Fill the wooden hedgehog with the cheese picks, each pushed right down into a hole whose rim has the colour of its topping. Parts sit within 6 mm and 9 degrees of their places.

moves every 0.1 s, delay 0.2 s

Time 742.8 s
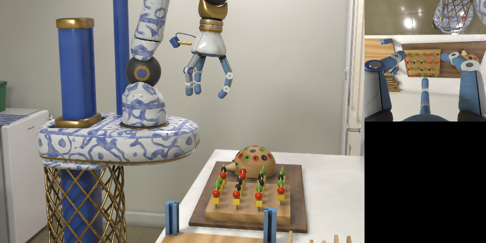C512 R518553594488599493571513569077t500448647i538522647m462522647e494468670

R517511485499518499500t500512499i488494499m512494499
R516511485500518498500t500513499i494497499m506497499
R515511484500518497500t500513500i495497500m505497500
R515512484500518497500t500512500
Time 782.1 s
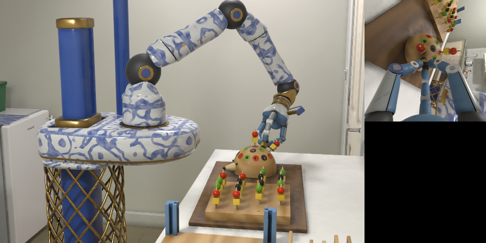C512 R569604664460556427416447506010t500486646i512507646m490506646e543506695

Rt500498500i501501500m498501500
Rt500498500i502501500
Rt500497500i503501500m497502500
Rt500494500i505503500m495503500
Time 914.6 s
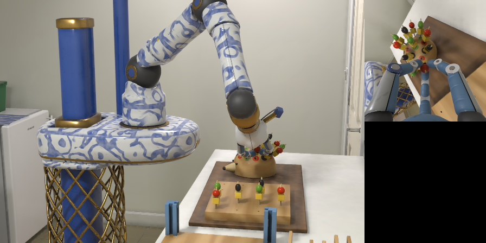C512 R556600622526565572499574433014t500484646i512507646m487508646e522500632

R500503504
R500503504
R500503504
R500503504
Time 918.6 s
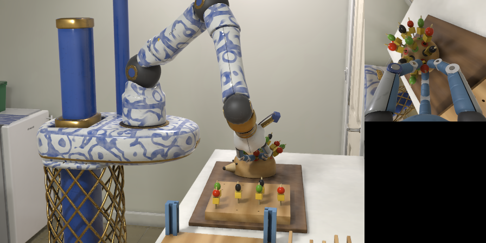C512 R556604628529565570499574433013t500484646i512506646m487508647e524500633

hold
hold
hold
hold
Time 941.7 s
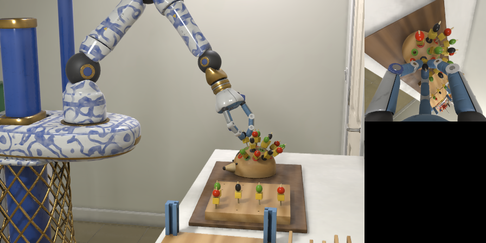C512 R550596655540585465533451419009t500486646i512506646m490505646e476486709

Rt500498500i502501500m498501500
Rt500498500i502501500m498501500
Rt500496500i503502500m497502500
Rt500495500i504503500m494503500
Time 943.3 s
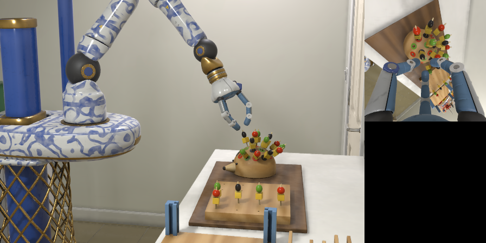C512 R547587654539586468530455416025t500479646i518510646m482510646e469480707

R496494451505508503500
R497497449506507503500
R498499448506507502500
R498501447506506501500
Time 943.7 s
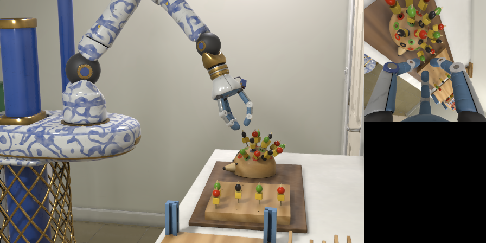C512 R544584636533590470521463410025t500479646i518510646m482510646e470480697

R499502447507505500500
R499503448507504499500
R499504447507503498500
R500505448507502497500
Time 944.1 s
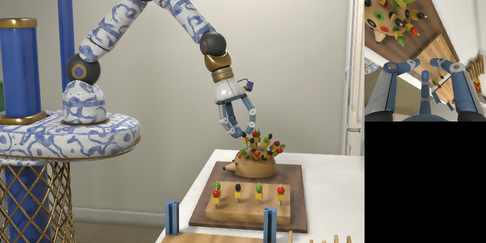C512 R543585613529593478514473405025t500479646i518510646m482510646e476484681

R500507448506501495500
R501509448505501494500
R501510450504501493500
R502513452502501492500
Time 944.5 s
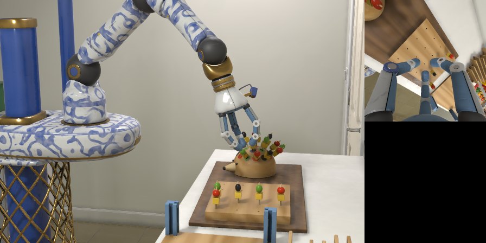C512 R543589587534593487510483402025t500479646i518510646m482510646e479495657

R504516457500501492500
R505517467499501493500
R505516479499500495500
R504512490
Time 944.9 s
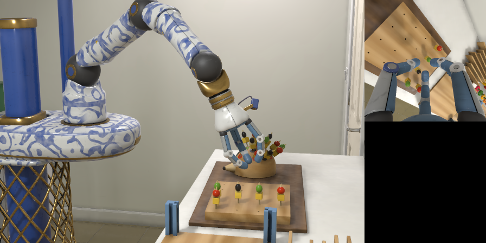C512 R544594570542590489507484401025t500479646i518510646m482510646e478505644

R503509496500500499500
R502507499
R502504499
R502502500
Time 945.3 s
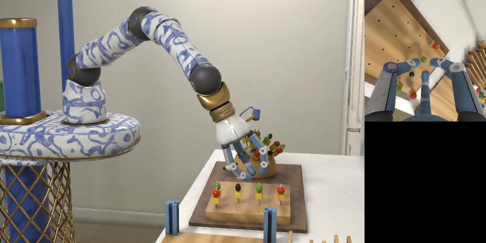C512 R545600566545589489507484401025t500479646i518510646m482510646e478512638

hold
hold
Rt500499500i502501500m498501500
R501503500t500498500m497501500
R503508499
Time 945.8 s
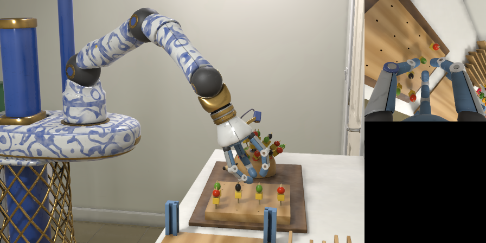C512 R546600566545588489507484402025t500479646i518510646m482510646e478513637

R505514499e506512499
R506517498500500499500
R505515498
R503511498
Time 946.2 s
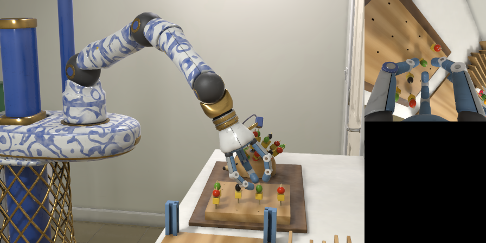C512 R548606566546588489507484402029t500477646i519511646m480511646e480517636

R502507499
R502503500
R501501500
hold
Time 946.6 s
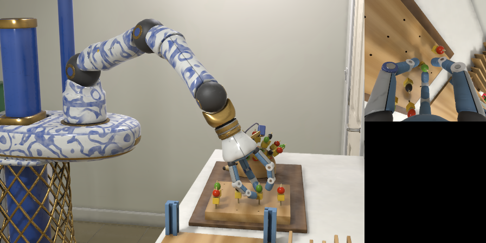C512 R549609565546588489507484402030t500477646i519511646m480511646e481520635

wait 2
Rt500504500i497498500m504498500
hold
Ri497498500m504498500
Rt500504500i496498500m504498500
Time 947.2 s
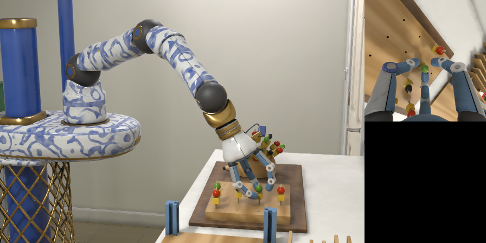C512 R549610565546588489507484402025t500480646i518510646m482510647e481520635

Rm504498500
Rt500504500i496498500m504498500
Rt500499500i496498500m501500500
Ri496498500
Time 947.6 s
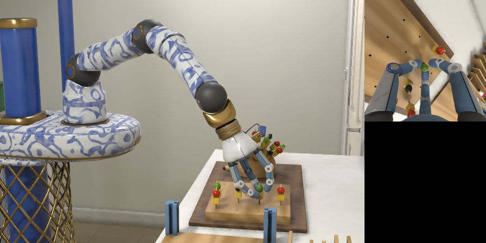C512 R549610565546588489507484402018t500483646i514508646m485509647e481520635

Ri496498500
Ri496498500
Ri496497500
Ri496497500
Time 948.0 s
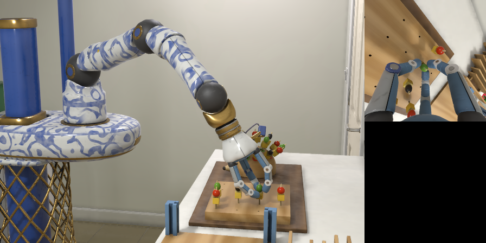C512 R549610565546588489507484402015t500482646i510506647m486509647e481520635

Ri498498500
Rt500503499i496498497m504497498
R500498500m505497498
R500493500t500503499i496498497
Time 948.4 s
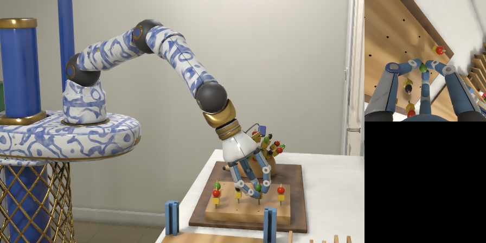C512 R549610565546588489507484402013t500482646i508505647m486509647e481520635

R500486500
R500480500t500503499
R500480500i497497498
R500486500
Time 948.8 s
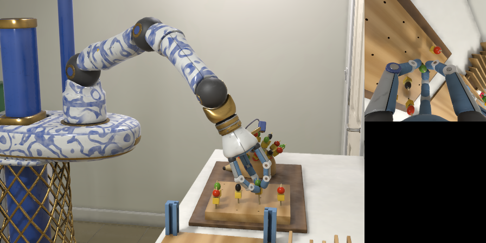C512 R549606565546588489507484402011t500483646i507504646m487508646e481519636

R500492500
Ri497498499
hold
hold
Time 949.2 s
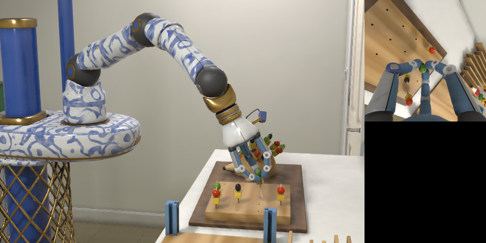C512 R549600565546588489507484402011t500483646i507504646m488508646e480516637

R499496500
R499492501
R498489504500501500500
R496488508501501500500
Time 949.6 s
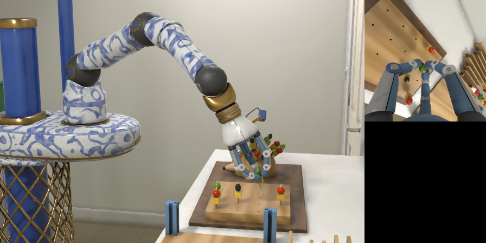C512 R549599565546588489507484402011t500483646i507504646m488508646e480515637

R492487517502502501500
R488486526504502502500
R485486536504504502500t500504498m504497498
R483489544503506502500
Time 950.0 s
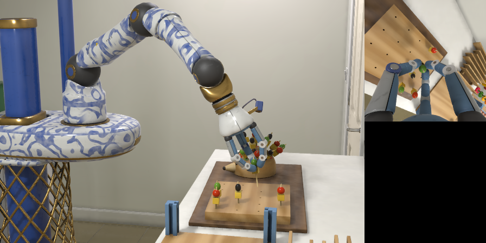C512 R547594570545589489505486401011t500483646i507504646m488508646e479509641

R484492549502507501500t500505498i496497498m505496497
R485494551500508500500i496497497
R487495552497509499500
R489497552494510498500
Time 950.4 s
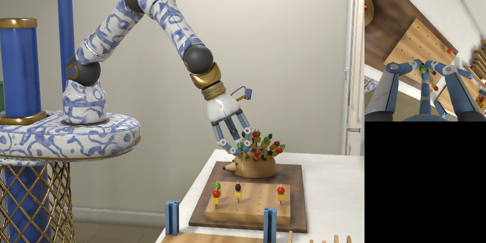C512 R539589592543589487493489401010t500483646i507504646m488508646e473489658

R491499553491510497500i497498498
R492499553489509497500
R494500553487507498500
R496501554486504498500e495491539
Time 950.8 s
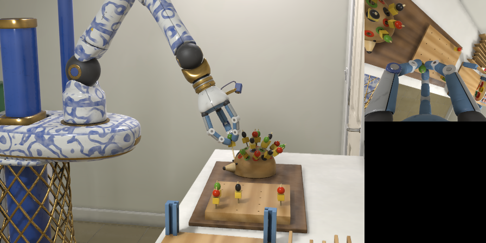C512 R536588612545585472480479404009t500483646i507504645m488507646e466480670

R498503553485502498500e499496535
R499504553483499499500t500503499i498499500m503498499e503501535
R502504552483496500500
R505504551483494499500t500504498i498498499m504497498
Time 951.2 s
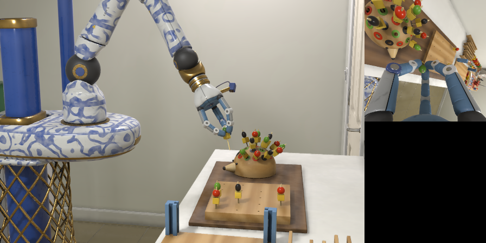C512 R535588635545575452474459412009t500483646i507504645m488507646e463475686

R508505551484492499500t500503498m503497498
R510507550486490499500
R514509546489490498500t500503499i498499499
R517511539491490498500
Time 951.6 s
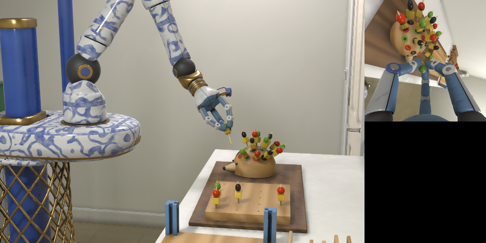C512 R538590657552561440482439423010t500483646i507504646m488507646e467478701

R516512526494492499500
R512511512497496500500
R508508502498498500500
R505506497
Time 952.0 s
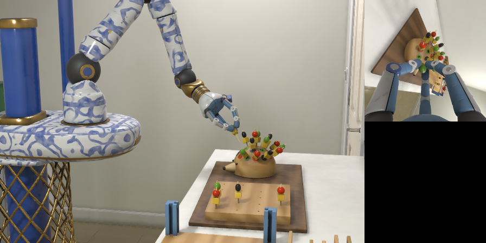C512 R545595672560552440490430429010t500483646i507504646m488507646e475486712

R504505495
R503505494500500500500
R502504495
R501502497
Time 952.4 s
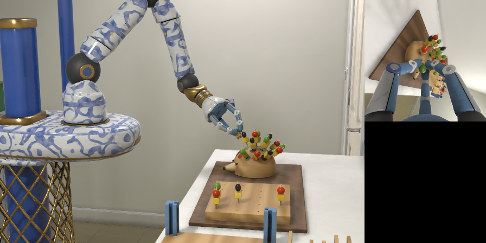C512 R547598670561552440491429430010t500483646i507504646m488507646e478489712

hold
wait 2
R500501499
R501502497
R501502496499501500500
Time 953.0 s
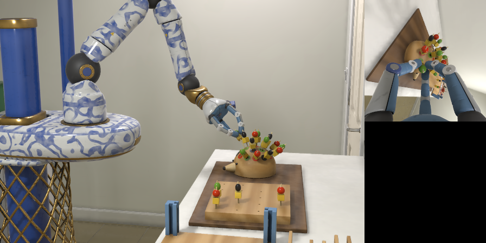C512 R548598669561552440491429430010t500483646i507504646m488507646e479490712

R502503496
R502503497
R502503496
R502503496
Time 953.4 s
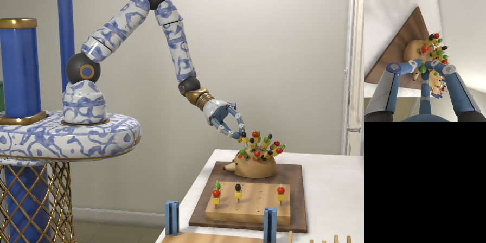C512 R548600668560551439490428431010t500483646i507504646m488507646e480491712

R502503496
R502503496
R502503496
R502504496t500504498i498498498m504497498
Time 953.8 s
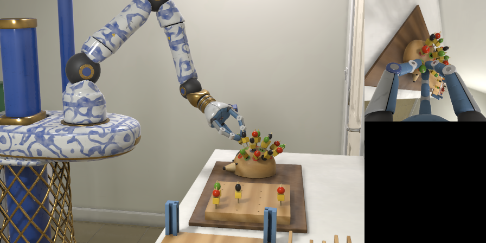C512 R549601667560551439490428431010t500483646i507504646m488507646e481492711

R502504495t500505498i497497498m505497498
R502504495
R502503496
R502503496i496498498
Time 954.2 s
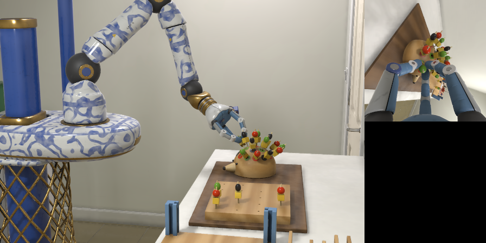C512 R550602665560551439490428431009t500483646i507503646m488508646e483494710

R502503497
R501502498
R500499500
hold
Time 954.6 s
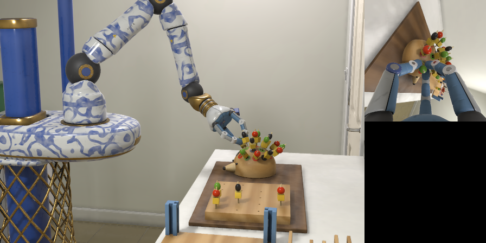C512 R550603664560551439490428431009t500484646i507504646m489508646e484494710

hold
hold
Rm504495497
hold
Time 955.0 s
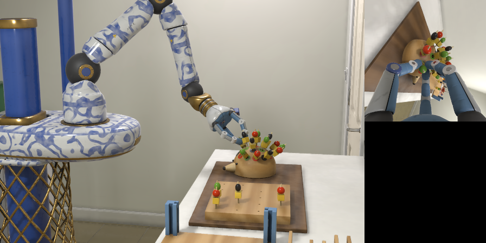C512 R550603664560551439490428431009t500484646i507504646m489508646e484494710

Rt500503499i498499499m502496499
hold
hold
hold
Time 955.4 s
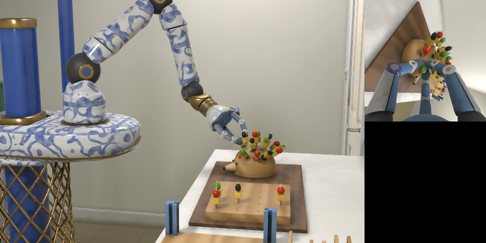C512 R550603664560551439490428431009t500483646i507504646m488508646e484494710

hold
hold
hold
hold
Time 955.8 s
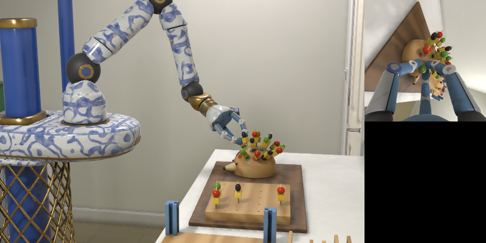C512 R550603664560551439490428431010t500483646i507504646m488508646e484494710

hold
hold
Rt500501499i499500499m501498499
Rt500501500i499500500m501500500
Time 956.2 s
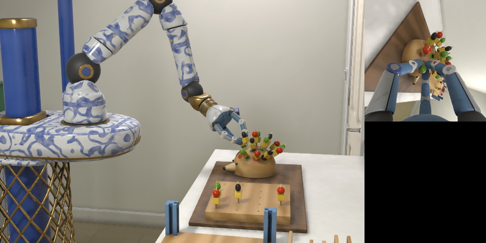C512 R550603664560551439490428431010t500483646i507504646m488508646e484494710

Rt500499500i501500500m499500500
Rt500498500i502501500m498501500
Rt500497500i502501500m497501500
Rt500497500i503502500m497501500
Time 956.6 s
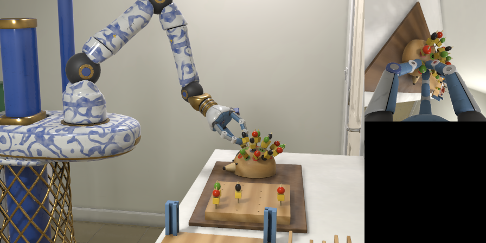C512 R550603664560551439490428431012t500482646i508504646m487509646e484494710

Rt500496500i503502500m496502500
Rt500498500i507504500
Rt500500501i508505500
hold
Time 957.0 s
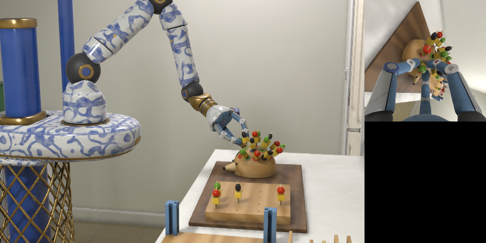C512 R550603664560551439490428431020t500478646i512506646m484510646e484494710

R499498501t500501500m499500500
R496495505
R493492508
R490490510501500500500
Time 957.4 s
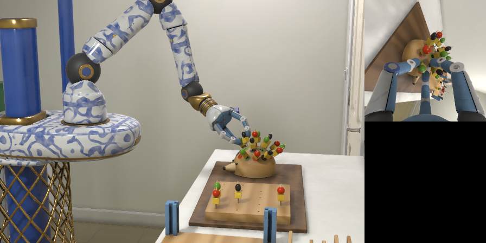C512 R550602664560551439490428431025t500479647i518510646m483511646e483494710

R490489507502501500500
R491490500502502500500
R491491490503504500500
R488490479505507500500
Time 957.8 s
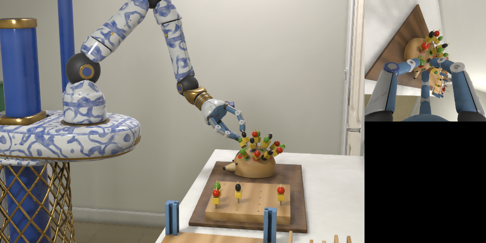C512 R546598668560552439490430429026t500479646i518510646m482511646e479489711

R485489467507509500500
R485489459509511500500
R486491454511512500500
R488493454513512499500
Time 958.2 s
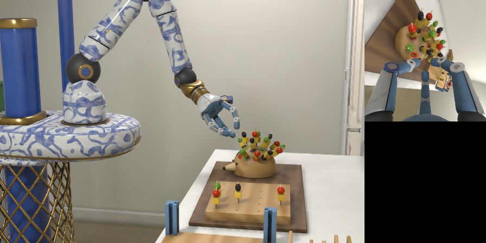C512 R539593654552559438480438424026t500479646i518510646m482511646e473482702

R488494452514512499500
R489495453514511499500
R489496452515509499500
R490496451515508499500
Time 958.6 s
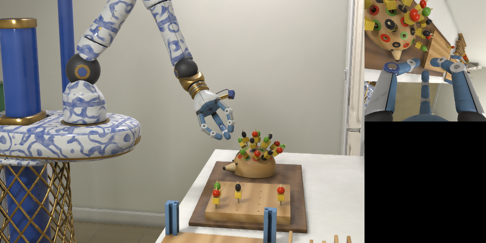C512 R534591636543569442466452419026t500479646i518510646m482511646e469478693

R489497449514507499500
R490498449513506500500
R490499449511505500500
R491500450509504500500
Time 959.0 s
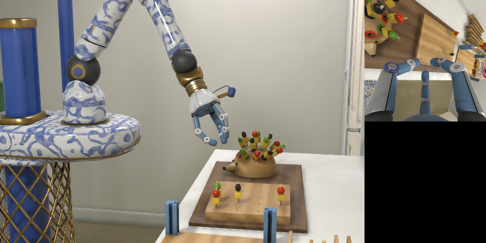C512 R528590612538581455455473415026t500479646i518510646m482511646e466478679

R491502449508504501500
R492504450506504501500
R494507453504503501500e516520475
R495511455502502501500
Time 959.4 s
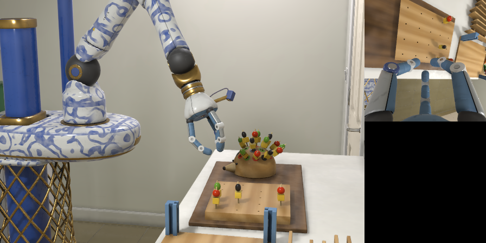C512 R524591592535586462451482415026t500479646i518510646m482511646e470482671

R497513465500502501500
R499513477500501501500
R501511488500500501500
R502509494
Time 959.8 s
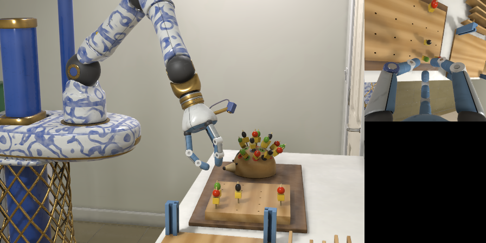C512 R522596575532588464448484416026t500479646i518510646m482511646e476491660

R501506498
R501504499
hold
R500501500
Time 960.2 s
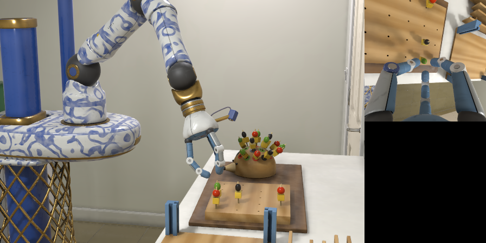C512 R523600573531588464449484416026t500479646i518510646m482511646e478495656

R500500500
hold
hold
R500503499t500498500i502501500m498501500
R501508497
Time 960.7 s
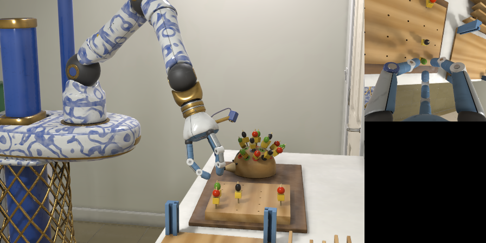C512 R523600572531588464449484416026t500479646i518510646m482511646e479495656

R502513495
R503517495
R503515495
R502512496
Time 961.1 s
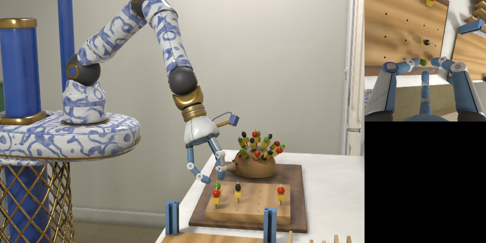C512 R523604571531588464449484416029t500477646i520511646m481511646e479498654

R501506498
R500503499
hold
hold
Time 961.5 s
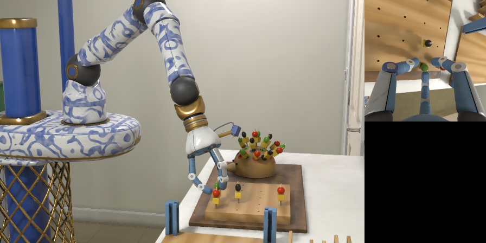C512 R524609569531588464449484416030t500477646i520511646m480512646e480501650

hold
Rt500504500i497498500m503498500
hold
Rt500504500i497498500m503498500
Rt500504500i496498500m504498500
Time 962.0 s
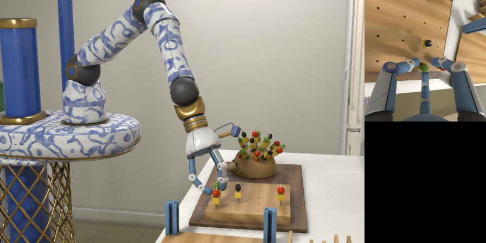C512 R524609569531588464449484416025t500480646i518510646m482510646e480501650

Rt500504500m503498500
Rt500504500i496498500m504498500
Rt500504500i496498500m504498500
Rt500505500m504498500
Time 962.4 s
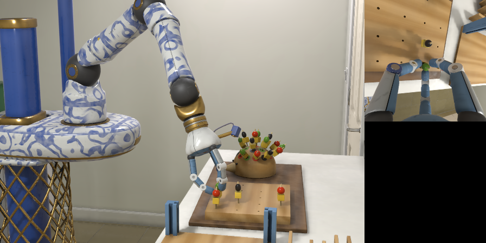C512 R524609569531588464449484416017t500484646i515508646m486508646e480501650

Rt500502499i497498499m503498499
Rt500504497i493496496m506496496
R500498500
R500493500
